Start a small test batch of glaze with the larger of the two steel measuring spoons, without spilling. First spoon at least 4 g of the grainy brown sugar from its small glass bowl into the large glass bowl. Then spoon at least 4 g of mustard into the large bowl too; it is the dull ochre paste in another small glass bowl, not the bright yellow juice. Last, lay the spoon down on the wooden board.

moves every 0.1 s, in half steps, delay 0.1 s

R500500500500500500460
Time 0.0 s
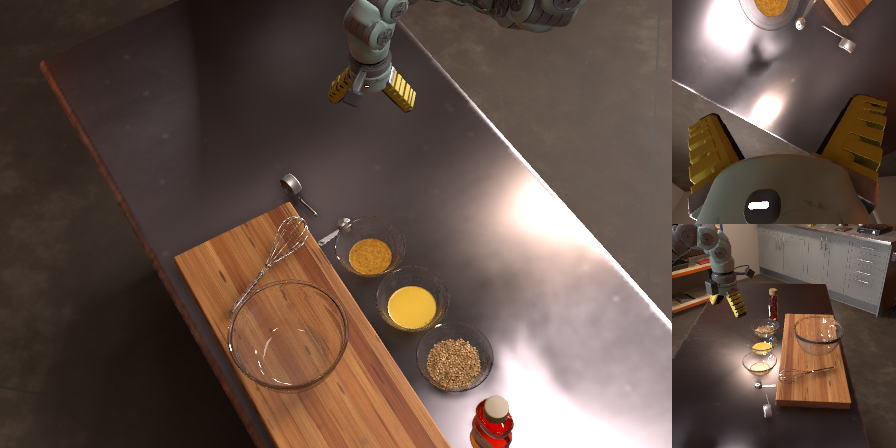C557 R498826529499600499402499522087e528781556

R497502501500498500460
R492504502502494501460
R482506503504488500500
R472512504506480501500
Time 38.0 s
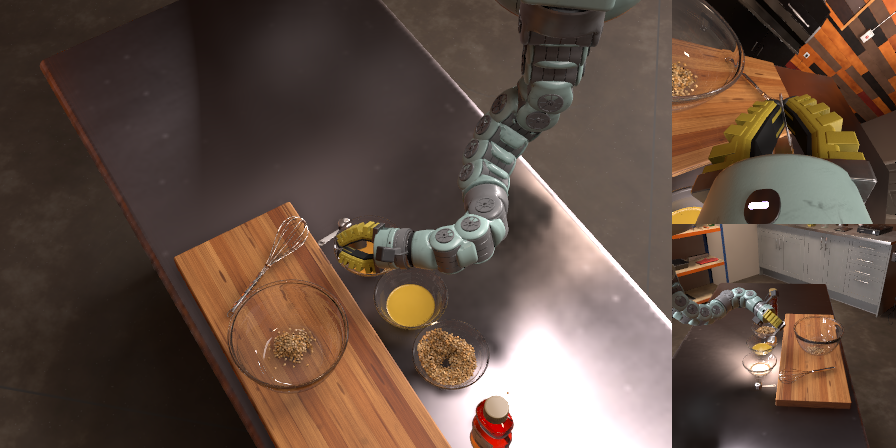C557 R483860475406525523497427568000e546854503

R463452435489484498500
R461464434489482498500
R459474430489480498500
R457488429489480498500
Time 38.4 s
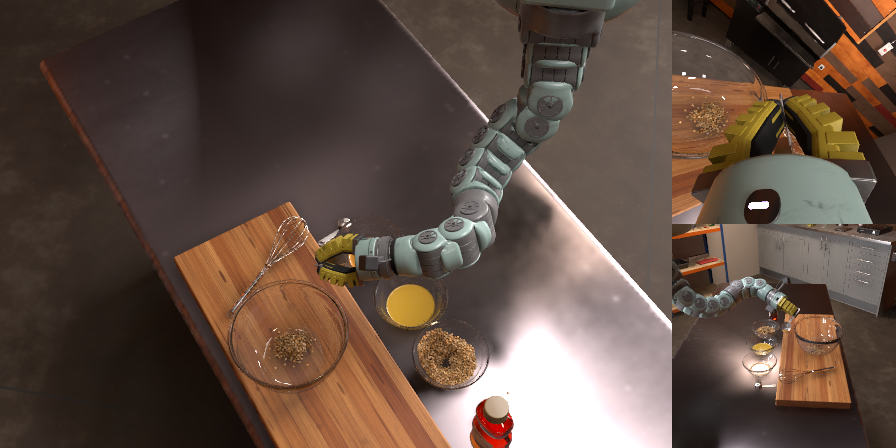C557 R474850459404528509487432572000e540846491

R456494426487478499500
R455500428488478497500
R457502433486482496500
R466502448479488496500
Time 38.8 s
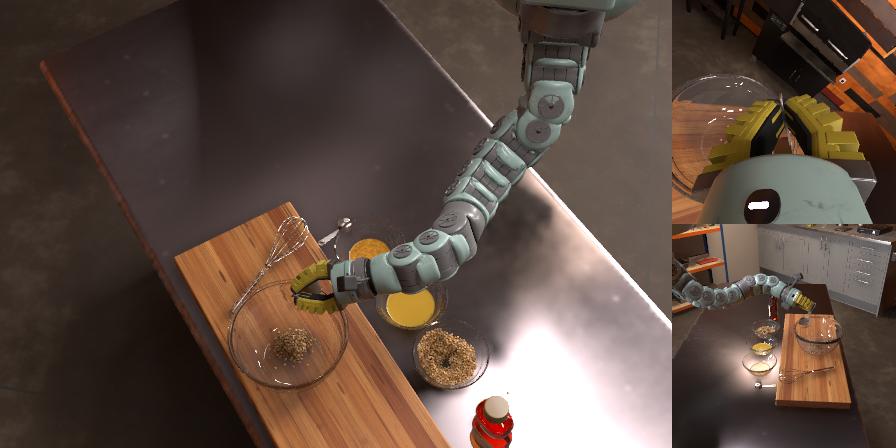C557 R464849444405529494476439576000e537841482

R475502468473496495500
R480504490469504493500
R483502501465508492500
R485504509465512492500
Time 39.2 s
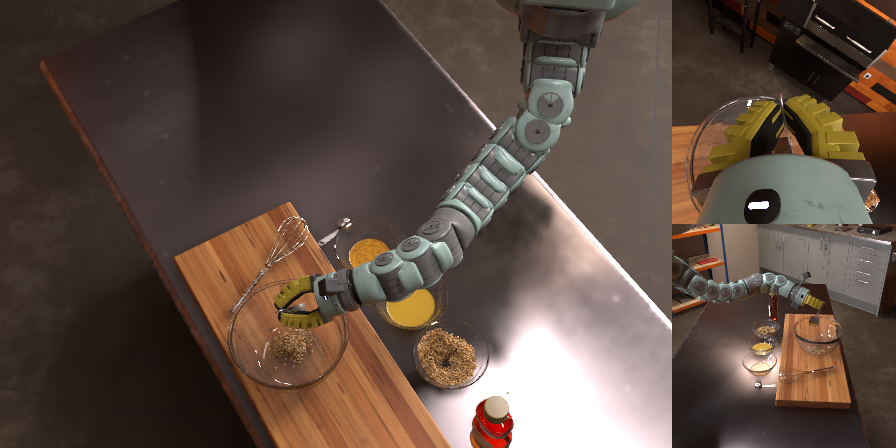C557 R459849440406531488475458587000e535838479

R486506510466512491500
R488506509464512490500
R486508510463512491500
R487510513465512492500
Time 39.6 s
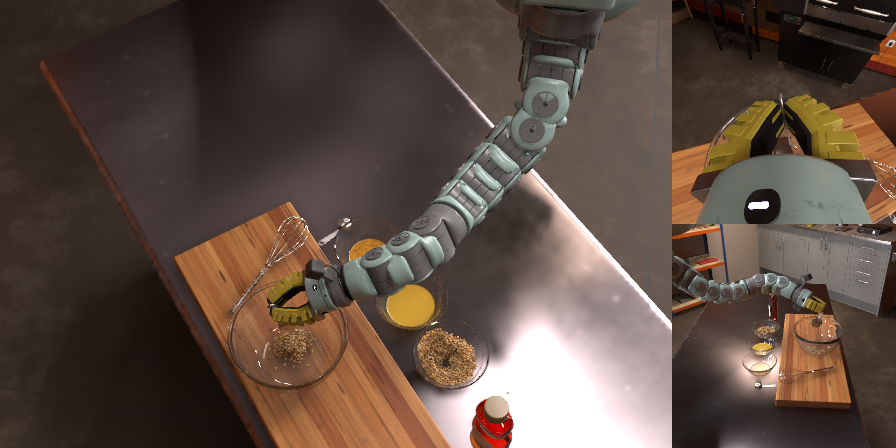C557 R457850442407534488481481596000e533838479

R487510513465512492500
R488512511465512492500
R491514511466512491500
R492512514465512492500
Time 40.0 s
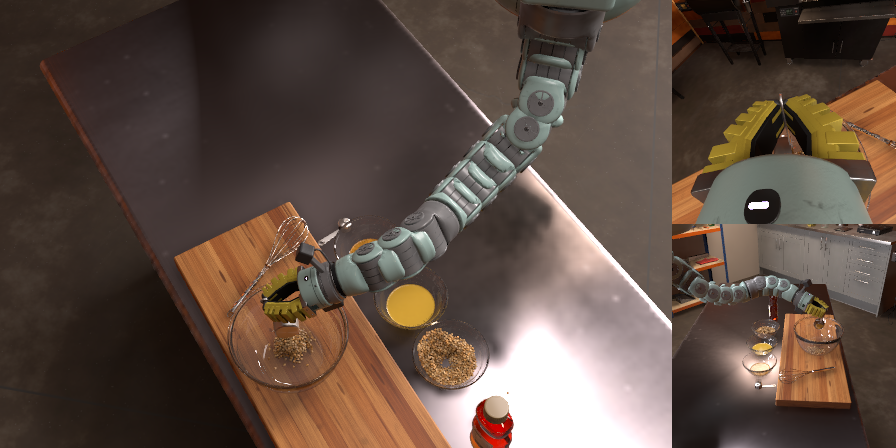C557 R454853445408536488490507599000e531839481

R495506516463512496500
R497502520463512498500
R502498520464510501500
R503496518463510503500
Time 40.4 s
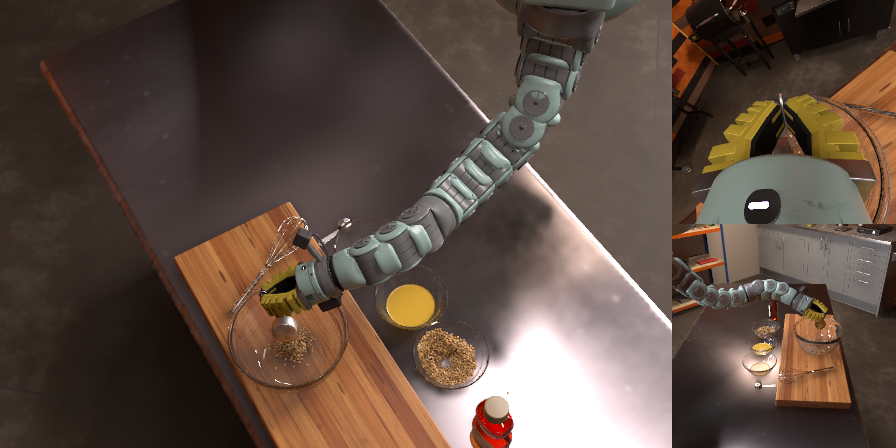C557 R453854449408535486499534594000e530841485

R505502519463512503500
R505502519463512503500
R503500518463510503500
R503504518464510501500
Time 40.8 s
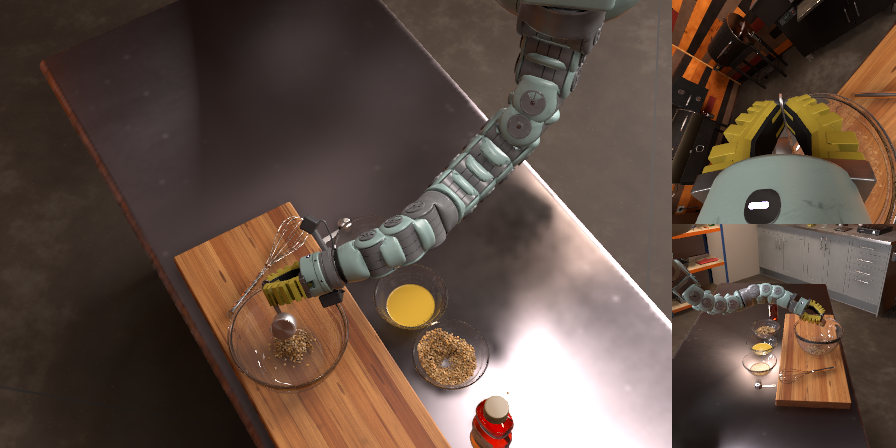C557 R454854453406529485505558581000e531846490

R506508518464512501500
R507508516461512502500
R505506515461512502500
R505508515463512503500
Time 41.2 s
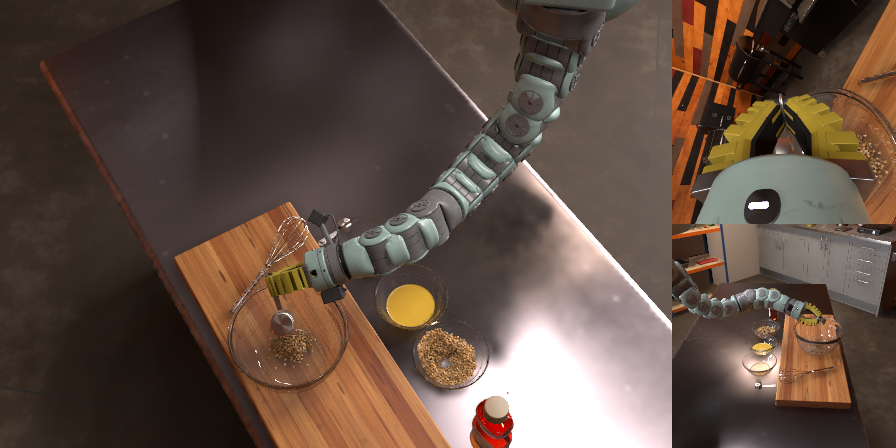C557 R455855456404524485510578561000e533849494

R507508511463512503500
R507510511463512503500
R506510509464510501500
R506512506466510502500
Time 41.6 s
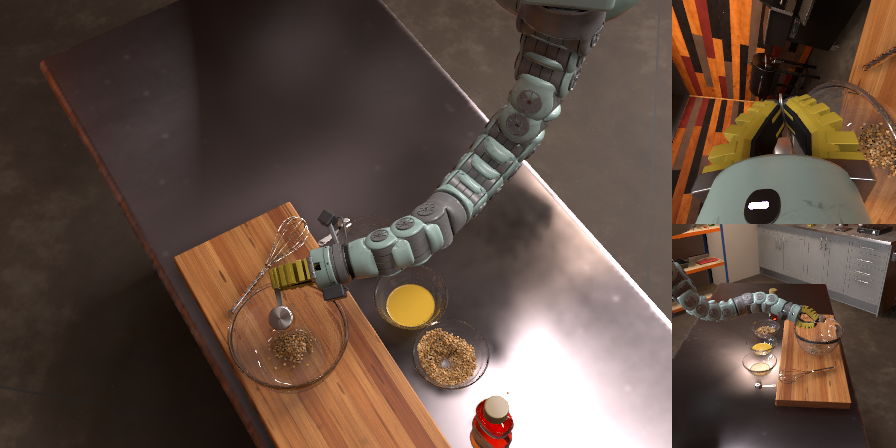C557 R456857459403519488513592537000e536853495

R505510503468508502500
R503506502477506500500
R502504504486504500500
hold
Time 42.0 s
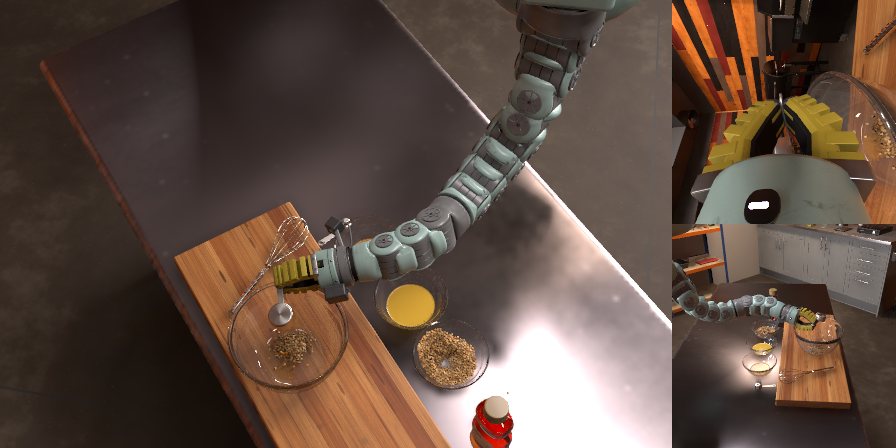C557 R457859460402516490514597517000e537854495

hold
hold
hold
hold
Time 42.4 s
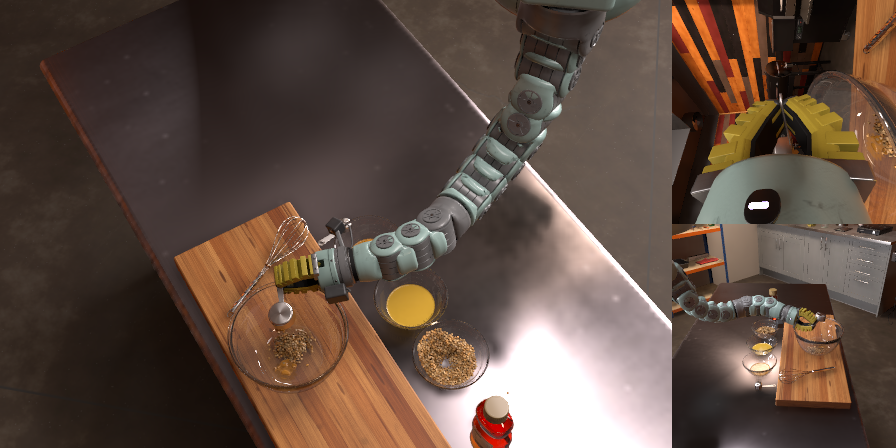C557 R457859460402515490514598516000e538855495

hold
hold
hold
hold
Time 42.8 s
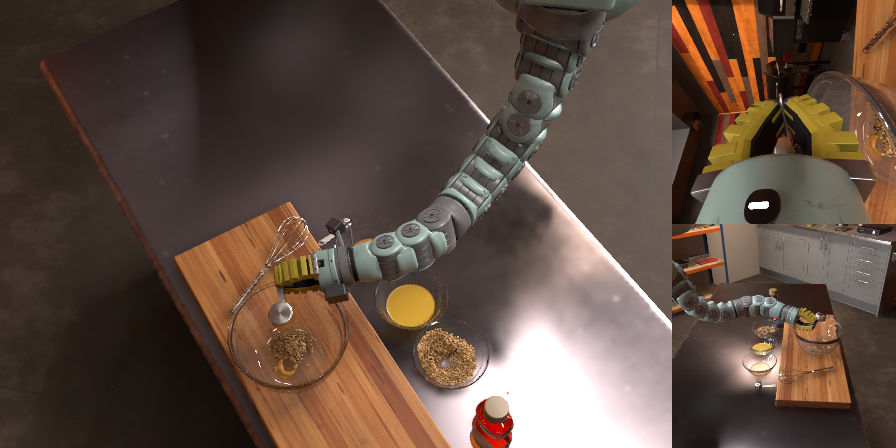C557 R457859460402515490514598516000e538855495

hold
hold
hold
hold
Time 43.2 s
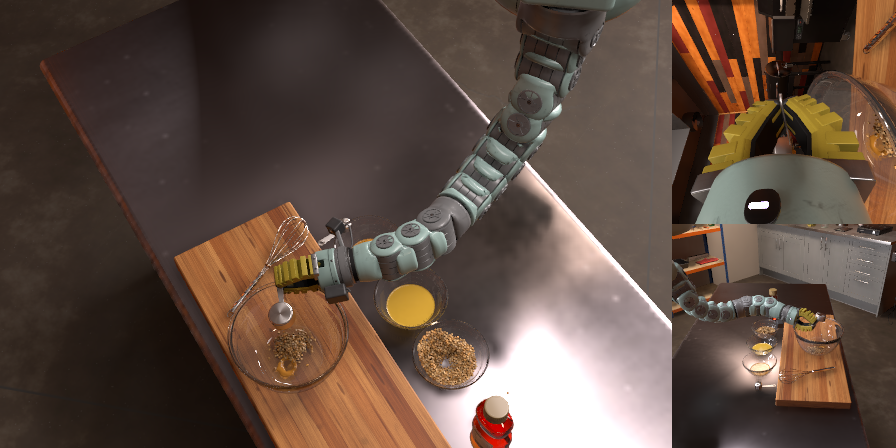C557 R457859460402515490514598516000e538855495

hold
hold
hold
hold
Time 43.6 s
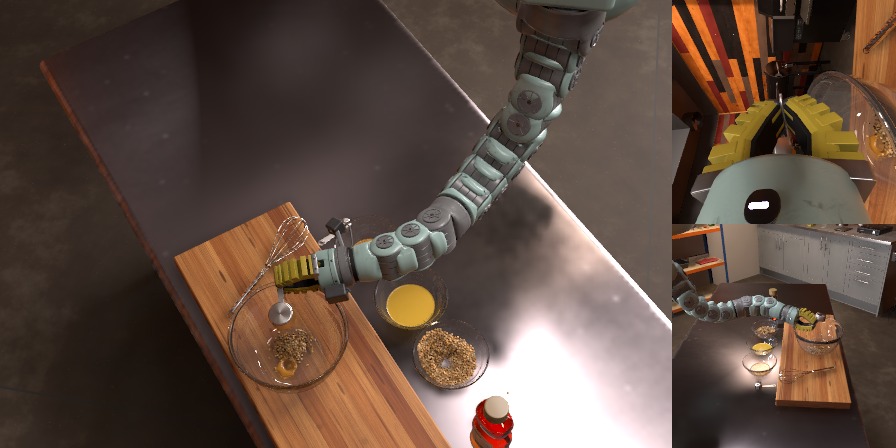C557 R457859460402515490514598516000e538855495

hold
hold
hold
hold
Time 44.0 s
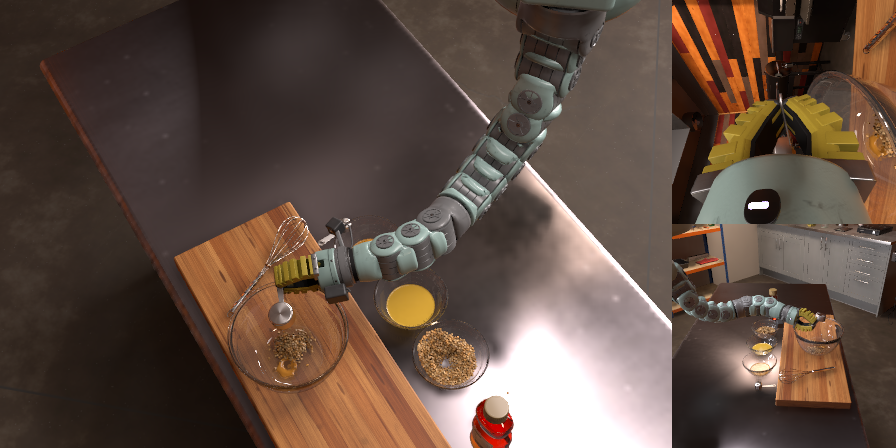C557 R457859460402515490514598516000e538855495

hold
hold
hold
hold
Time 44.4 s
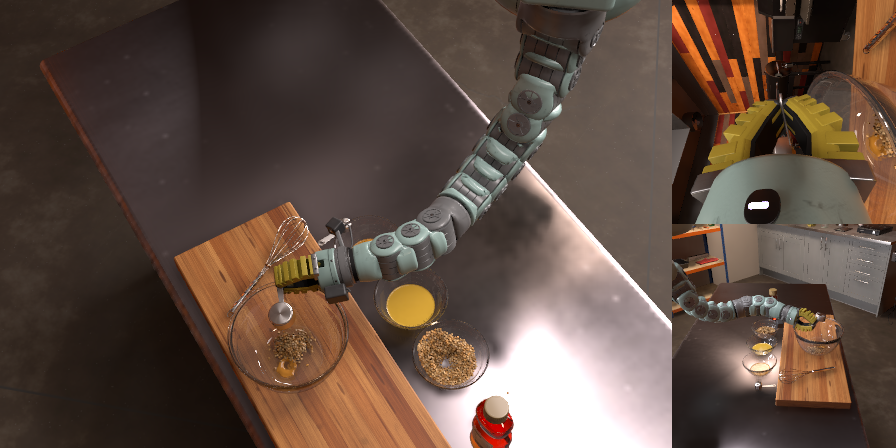C557 R457859460402515490514598516000e538855495

hold
hold
hold
hold
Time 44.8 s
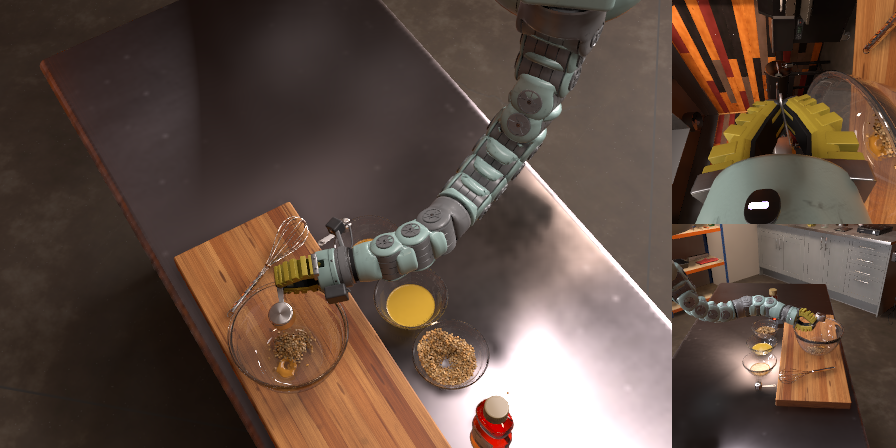C557 R457859460402515490514598516000e538855495

hold
hold
hold
hold
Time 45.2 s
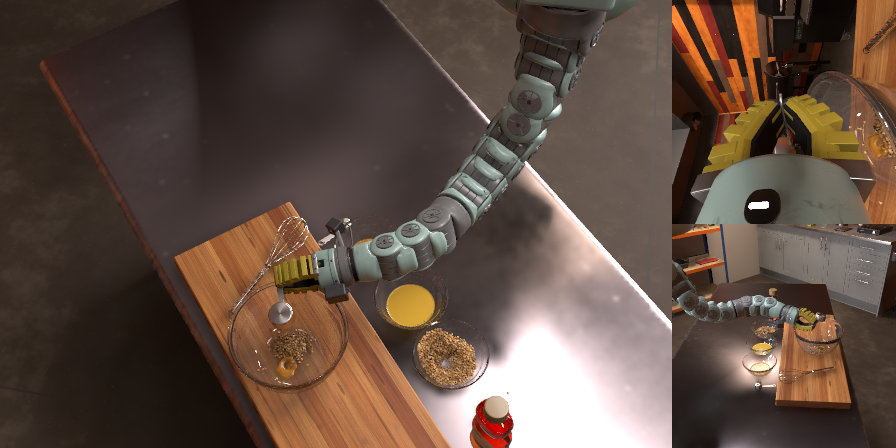C557 R457859460402515490514598516000e538855495

hold
hold
hold
hold
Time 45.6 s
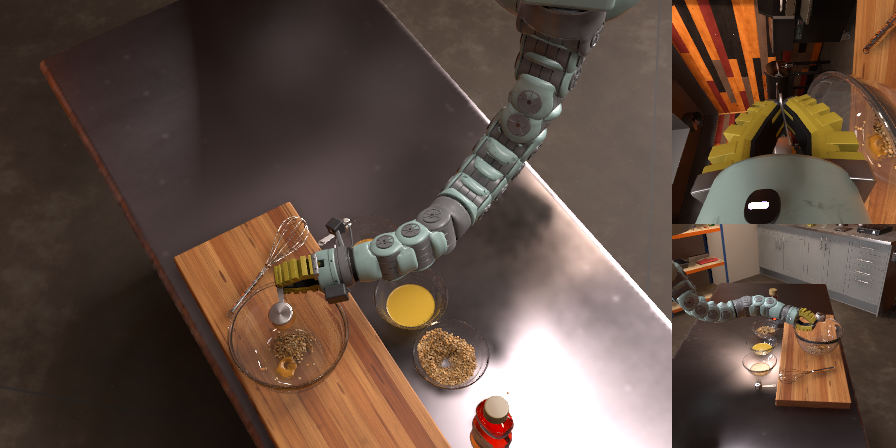C557 R457859460402515490514598516000e538855495

hold
hold
hold
hold
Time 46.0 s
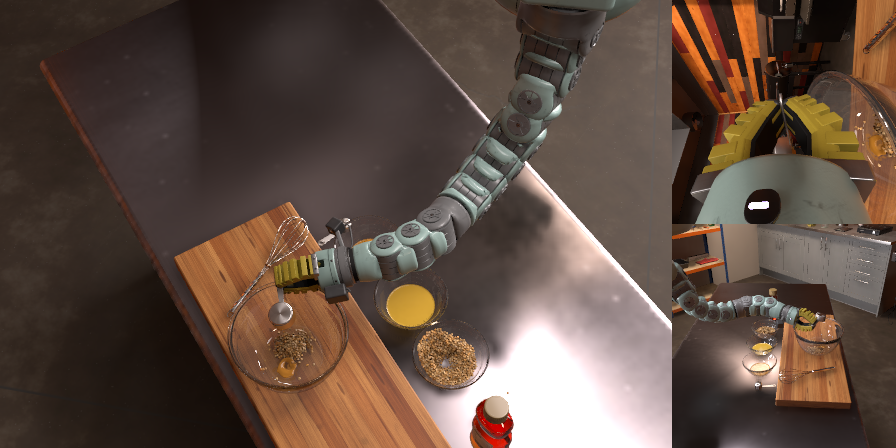C557 R457859460402515490514598516000e538855495

hold
hold
hold
hold
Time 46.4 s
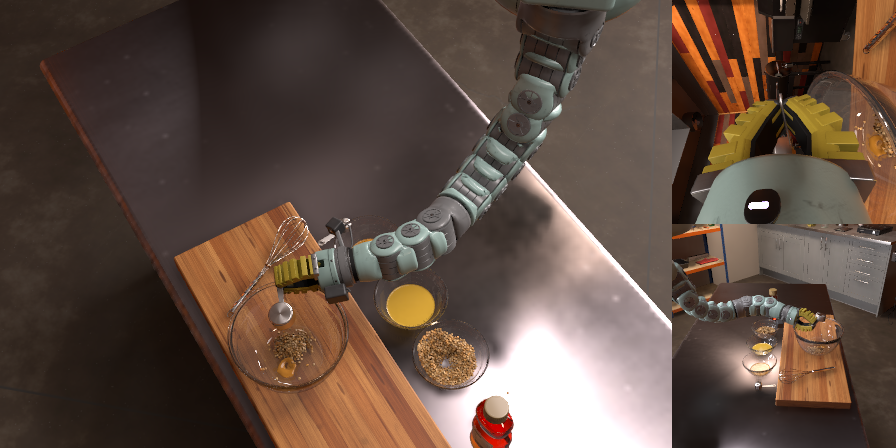C557 R457859460402515490514598516000e538855495

hold
R500498500503500499500
R498494499507498500500
R498490499516496501500
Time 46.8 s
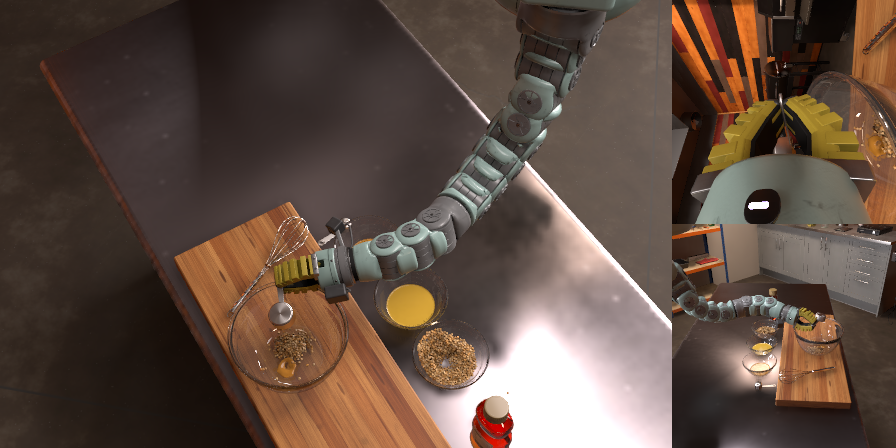C557 R457859460402516490514597518000e538855495

R498484499525492501500
R498480496532490501500
R496478495535490501500
R497480493538490500500
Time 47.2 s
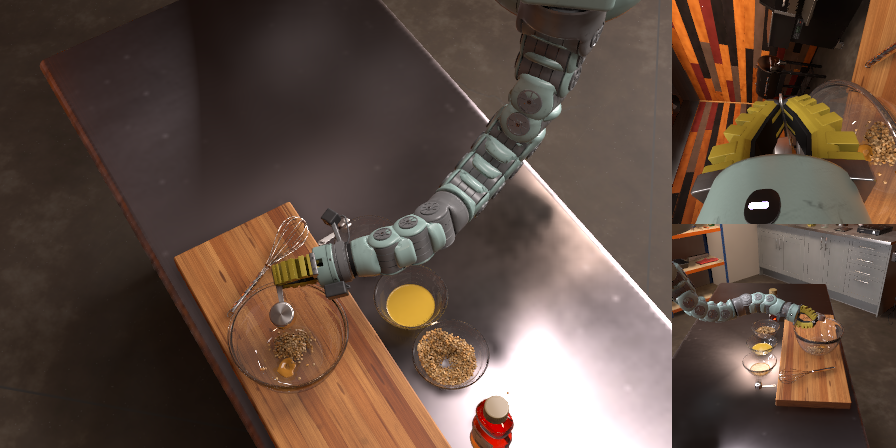C557 R457856460402517487512592537000e537853496

R497482493538488500500
R498482492537488502500
R499480490537490502500
R500482488538490500500
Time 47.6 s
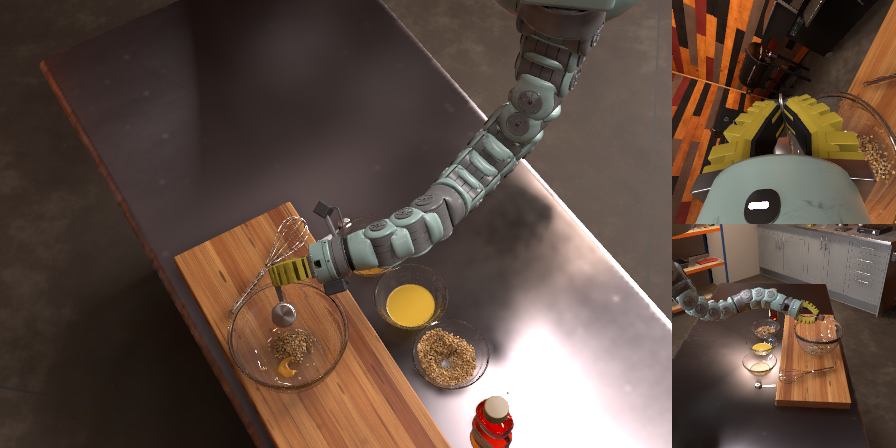C557 R456852458403521485507579561000e534851496

R498482487538488500500
R498486487537488502500
R498488487537490502500
R500488486538490500500
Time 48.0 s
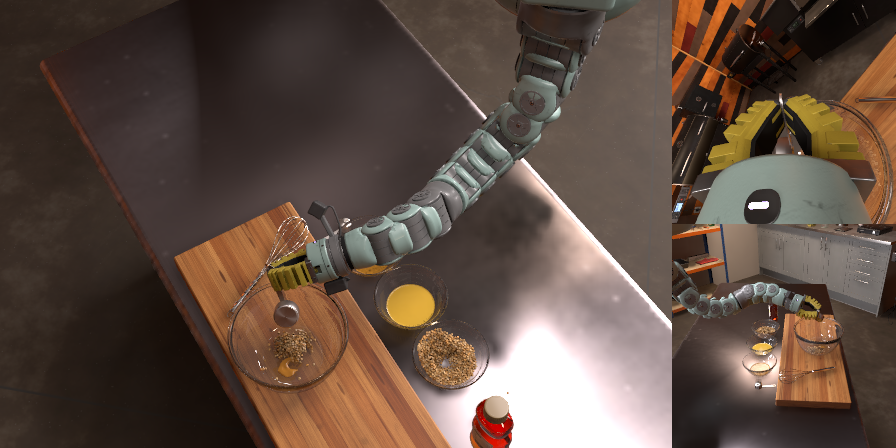C557 R456848455405525483501559581000e532847495

R501488484538488500500
R502488482537488502500
R502490482537490502500
R502492482538490500500
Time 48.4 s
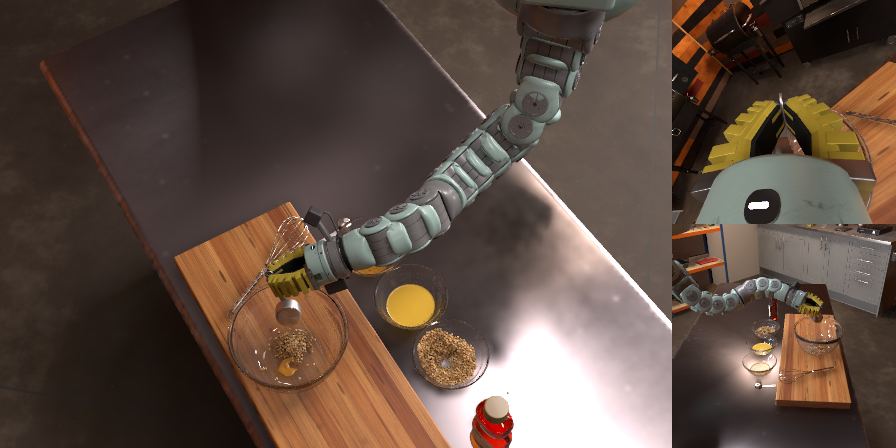C557 R456846451406529483493531595000e530842492

R501494484538490500500
R502498485538488500500
R503498483538488500500
R503498483535490501500
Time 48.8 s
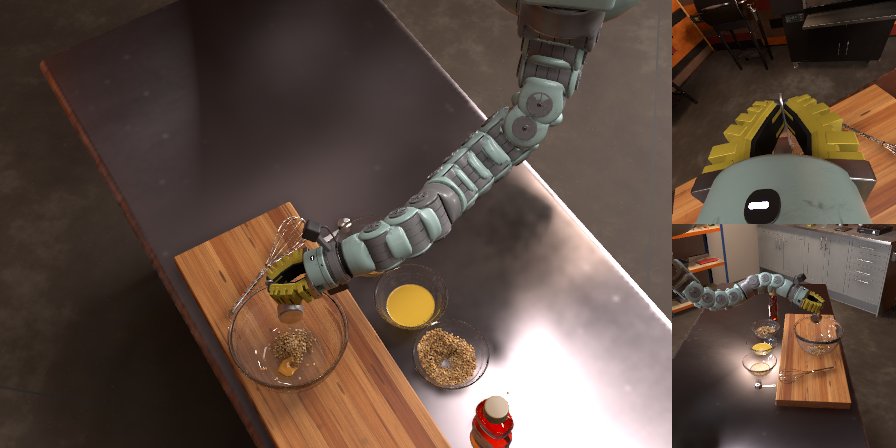C557 R457845448407534484485507599000e530840489

R504498479535490501500
R504502482538490500500
R505504484538490500500
R505504484537488502500
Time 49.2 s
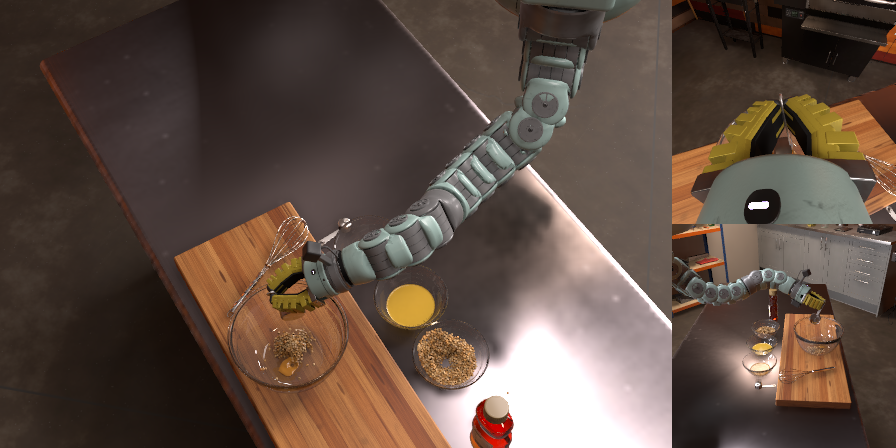C557 R457845445408538487478480596000e531836484

R507506485537488502500
R510510495534492502500
R518510509528496501500
R531514538520504503500
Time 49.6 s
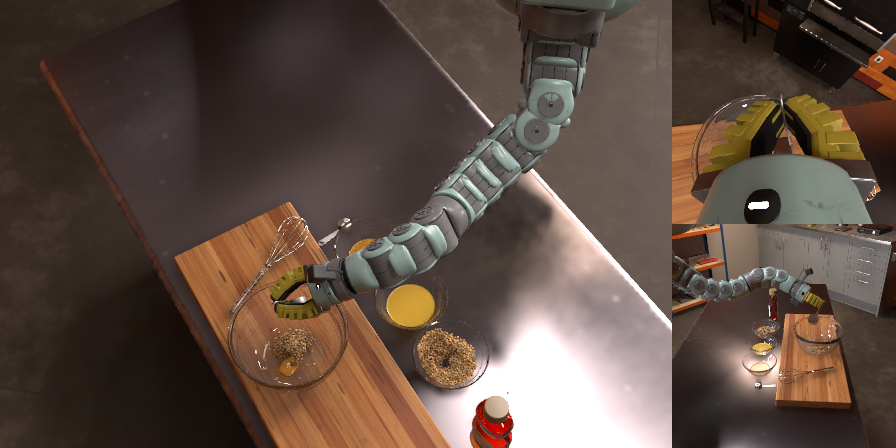C557 R459847442409540490472457586000e532834480

R545518563509512505500
R553522582503518507500
R553520589500520507500
R552520591499522506500
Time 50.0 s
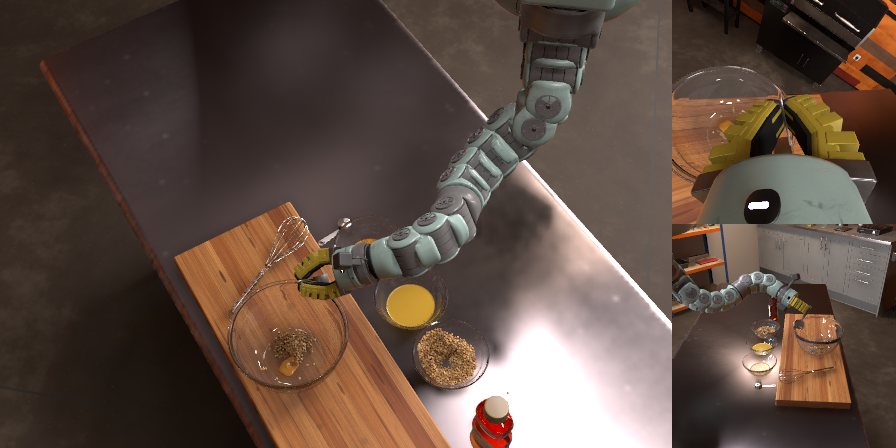C557 R469850456407537500480450584000e535842490

R554520592499522506500
R552520591497520508500
R548520586493520507500
R538524575485516505500
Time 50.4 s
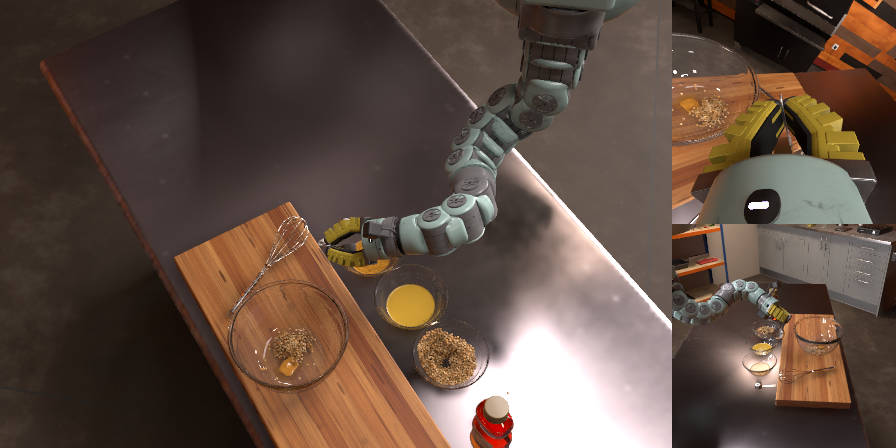C557 R481855475406532512494450587000e540848505

R529528560476510501500
R521532550467506501500
R515532544462502500500
R513534543461500499500
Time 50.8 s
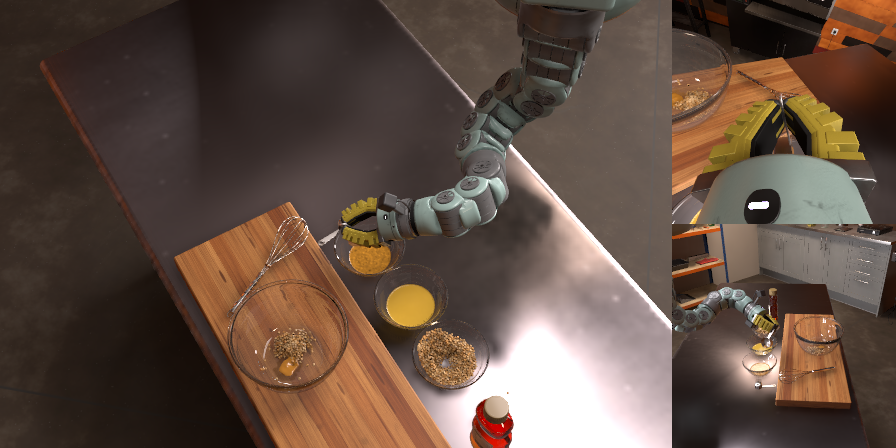C557 R487862489407534511501471596000e548855521

R511536542461500499500
R512534538464500501500
R511530532468500502500
R509522524477500500500
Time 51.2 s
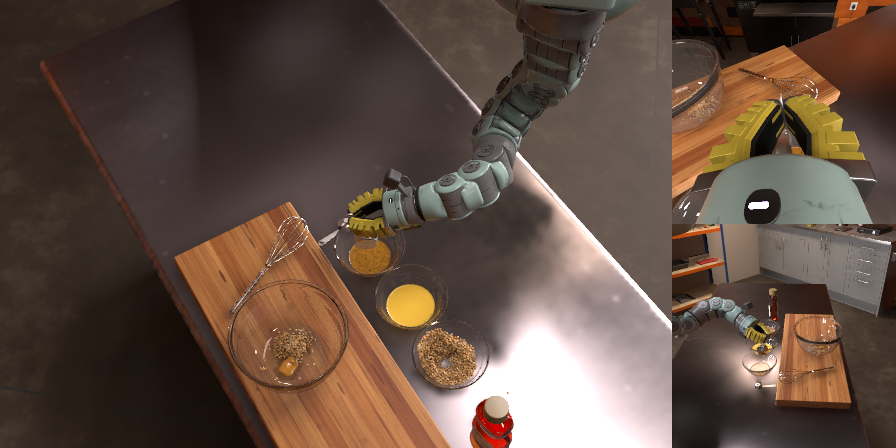C557 R489868496406535503501494600000e554858530

R505514515487500499500
hold
hold
R502500501500500500500
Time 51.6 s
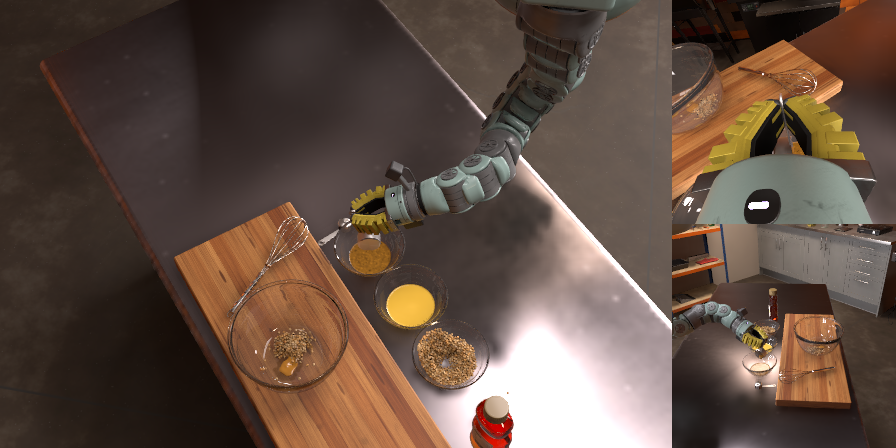C557 R490870499407536500501503600000e559860534

hold
hold
hold
hold
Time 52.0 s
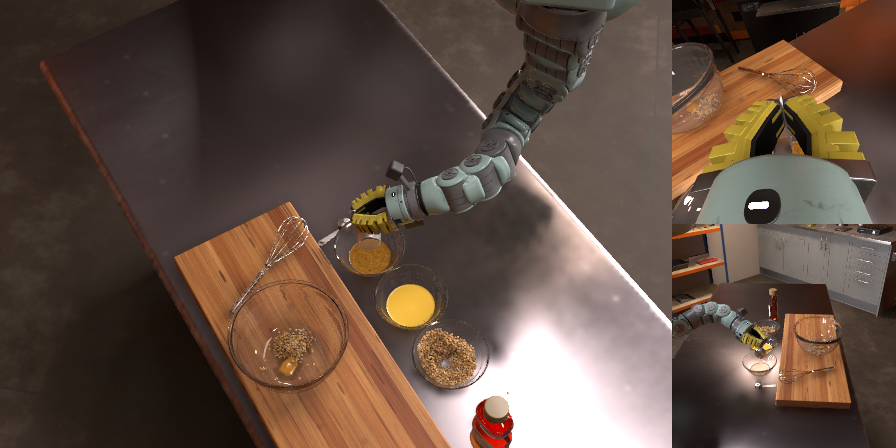C557 R490870499407535500501503600000e559860535

hold
hold
hold
hold
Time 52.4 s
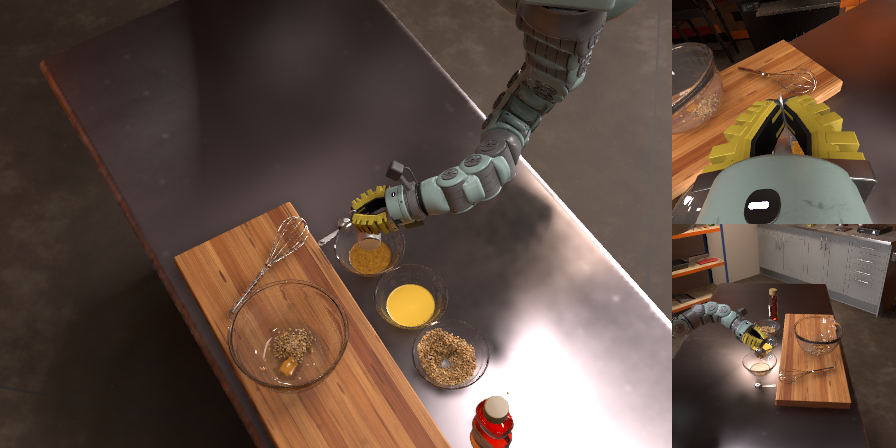C557 R490870499407536500501503600000e559860535

hold
hold
hold
hold
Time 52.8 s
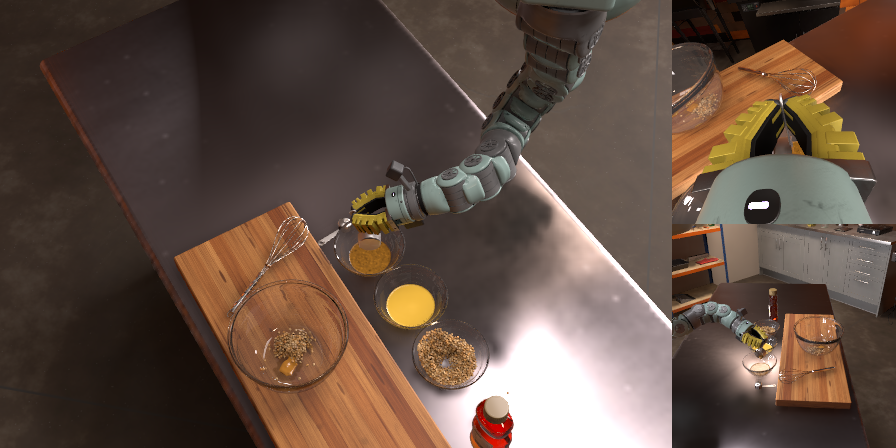C557 R490870499407536500501503600000e559860535

hold
hold
hold
hold
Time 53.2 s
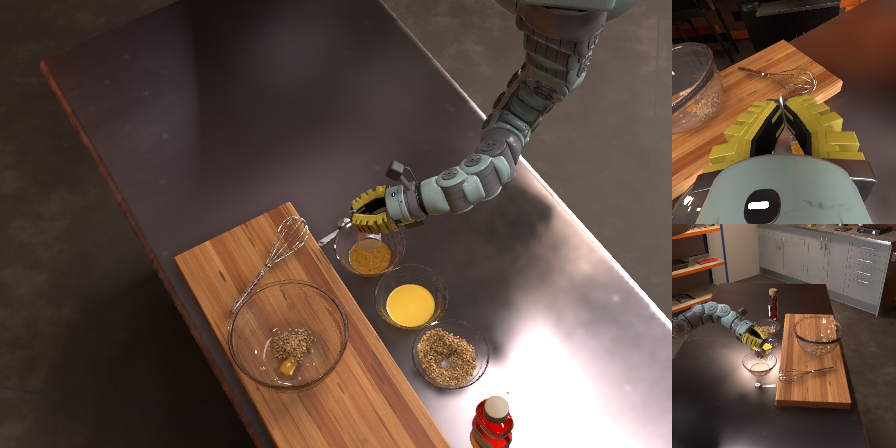C557 R490870499407536500501503600000e559860535

hold
hold
hold
hold
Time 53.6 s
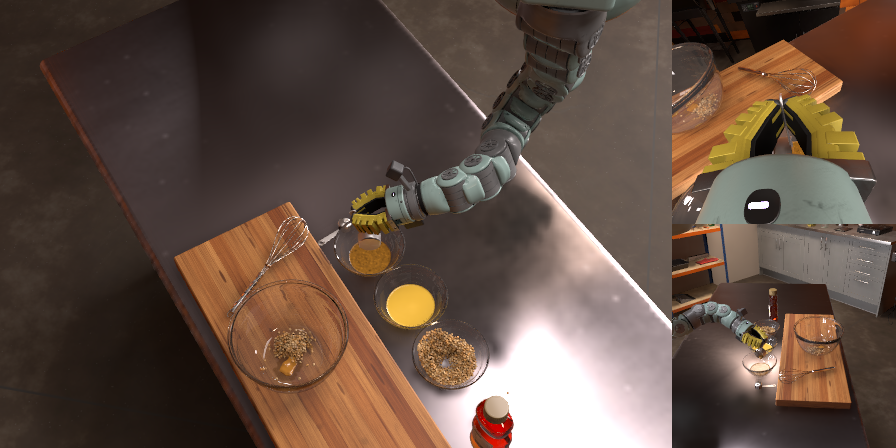C557 R490870499407536500501503600000e559860535

hold
hold
hold
hold
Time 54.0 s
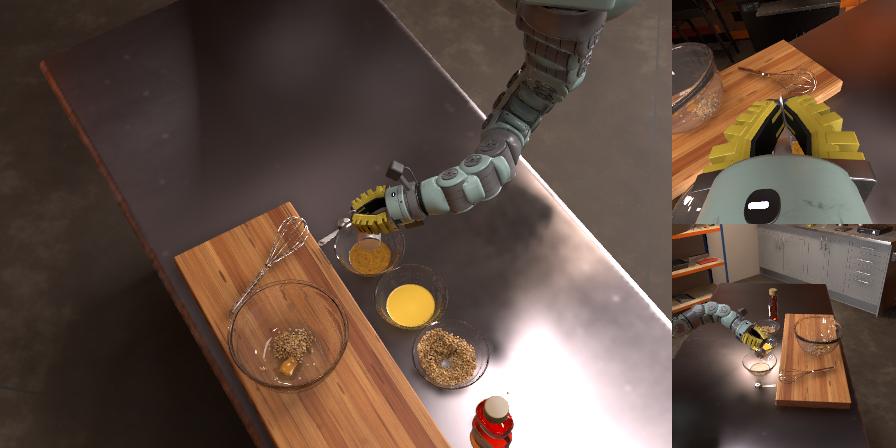C557 R490870499407536500501503600000e559860535

hold
hold
hold
hold
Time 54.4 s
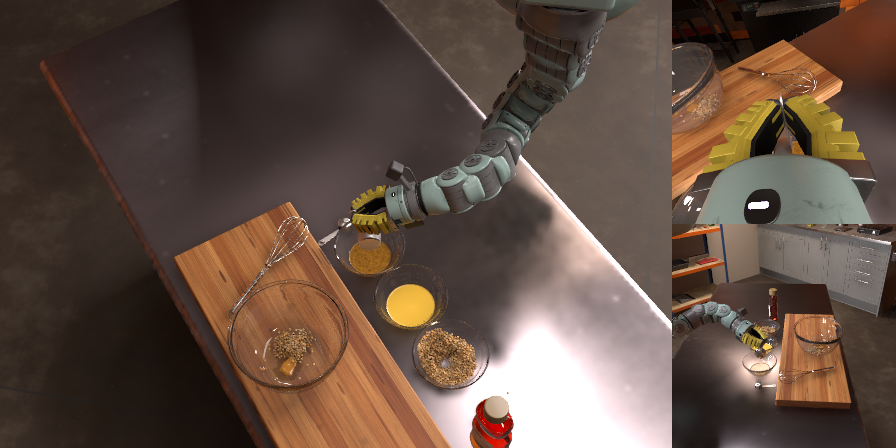C557 R490870499407536500501503600000e559860535

hold
hold
hold
hold
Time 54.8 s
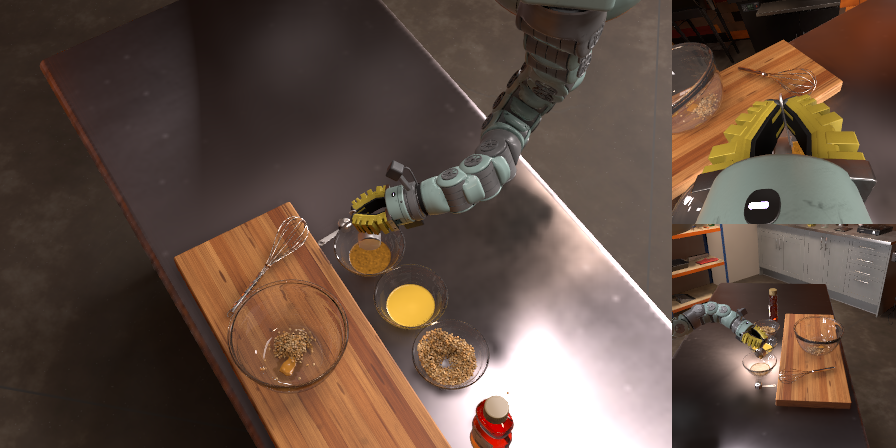C557 R490870499407536500501503600000e559860535

hold
hold
hold
hold
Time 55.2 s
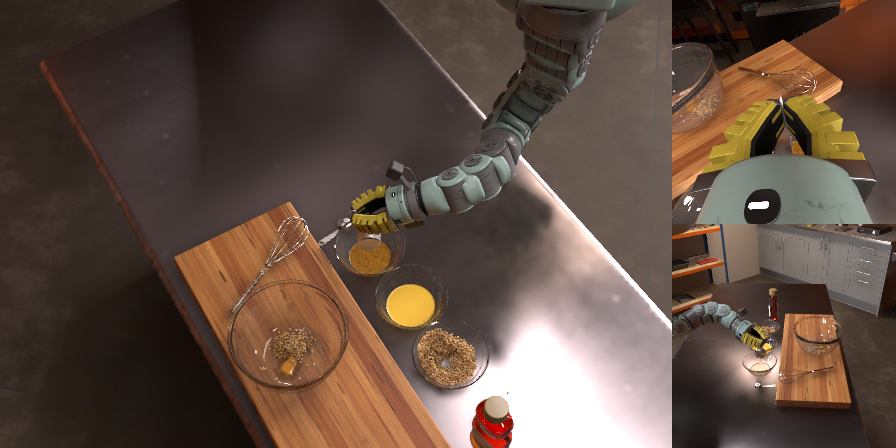C557 R490870499407536500501503600000e559860535

hold
hold
hold
R500508500
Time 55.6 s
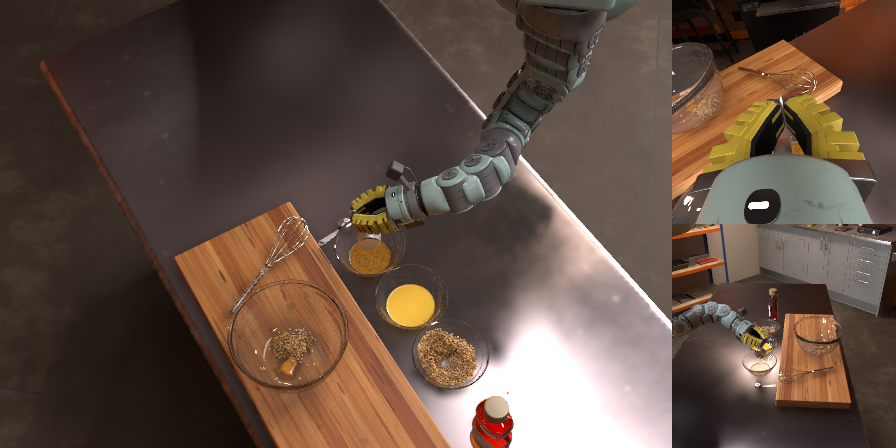C557 R490870499407536500501503600000e559860535

R500518500
R500530500502500501500
R499540497
R499548497503500499500
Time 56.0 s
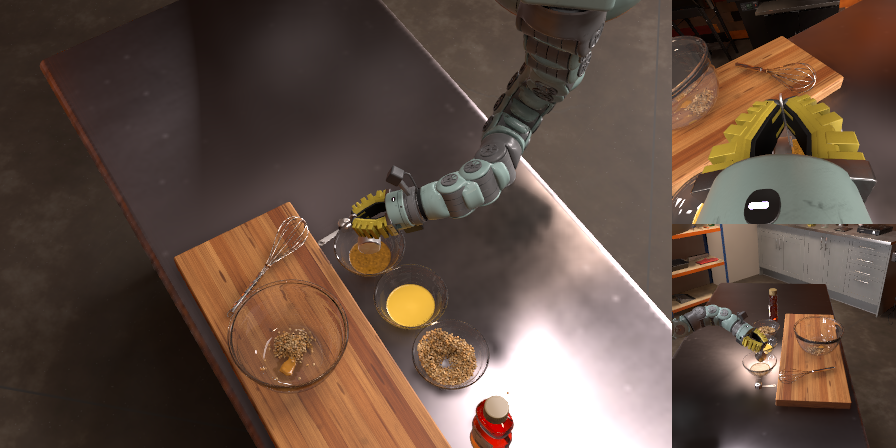C557 R490875499406535500501502600000e560861535

R501546498503500499500
R500534500503500499500
R500520500503498499500
R501508498
